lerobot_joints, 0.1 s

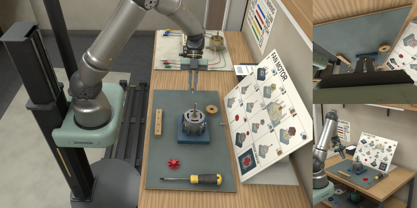R joints -11 31 27 110 -43 76 -24, 442 121 94, -3 -61 -79, 100 -8 2, 8. Torso joints 469. Base. Camera 342 -717 802, -5 72 -69, 100 5 -2
{"j1.pos": -11.1, "j2.pos": 31.4, "j3.pos": 26.6, "j4.pos": 109.5, "j5.pos": -42.8, "j6.pos": 76.1, "j7.pos": -24.0, "grip.pos": 7, "t1.pos": 469.5, "forward.pos": 0.0, "left.pos": 0.0, "turn_left.pos": 0.0}

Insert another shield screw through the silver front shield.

{"j1.pos": -4.4, "j2.pos": 19.5, "j3.pos": 27.9, "j4.pos": 114.3, "j5.pos": -37.6, "j6.pos": 69.8, "j7.pos": -27.7, "grip.pos": 0, "t1.pos": 469.5, "forward.pos": 0.0, "left.pos": 0.1, "turn_left.pos": 0.0}
